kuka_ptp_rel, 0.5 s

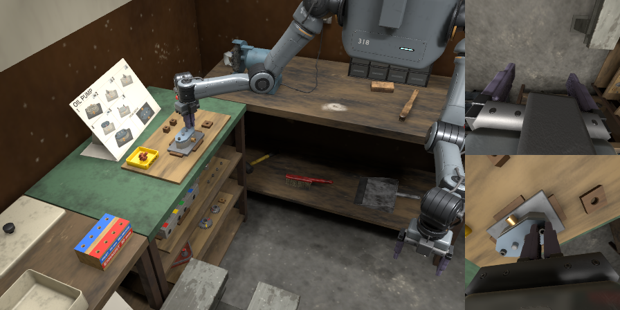R joints 20 26 51 58 77 -90 153, 265 -708 87, 0 0 -100, -97 26 0, 12. L joints 29 -1 12 76 -27 -105 16, 579 275 162, 0 0 -100, 0 -100 0, 94. Torso joints 615. Base. Camera 1337 219 1044, -65 -43 -63, -52 85 -5

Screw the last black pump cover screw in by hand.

R: PTP_REL {A1 0.91, A2 0.15, A3 0.63, A4 -0.83, A5 1.23, A6 1.18, A7 6.95}
R: GRIP(26.6)
L: PTP_REL {A1 -0.06, A2 -0.04, A3 -0.06, A4 -0.03, A5 0.02, A6 0.08, A7 0.05}
